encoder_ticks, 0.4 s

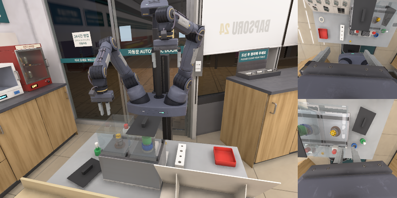R joints -15 33 -7 82 -17 69 6, 529 -176 1076, 0 0 -100, 16 -99 0, 26. L joints -26 15 3 67 -19 106 25, 421 147 1310, 0 0 -100, 0 -100 0, 110. Torso joints 575. Base. Camera 1234 289 1460, -89 -27 -37, -26 96 -7
1875,2422,1963,2975,1856,2838,2115,26,1751,2224,2086,2814,1829,3257,2336,110,575,0,0,2048

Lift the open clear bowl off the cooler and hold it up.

1857,2452,1941,2948,1869,2834,2216,26,1751,2224,2086,2814,1829,3257,2337,110,575,0,0,2048
